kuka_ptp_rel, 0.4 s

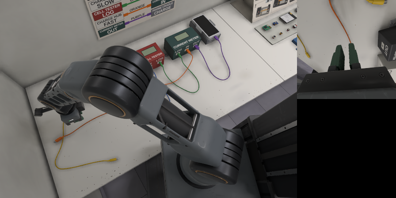R joints 25 41 97 -1 43 -42, 497 -209 100, -1 0 -100, 30 -95 0, 14. Torso joints 519. Base. Camera 230 64 793, -2 -43 -90, -100 7 -1

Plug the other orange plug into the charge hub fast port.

PTP_REL {A1 -7.58, A2 7.62, A3 -14.65, A4 0.01, A5 7.08, A6 -4.19}
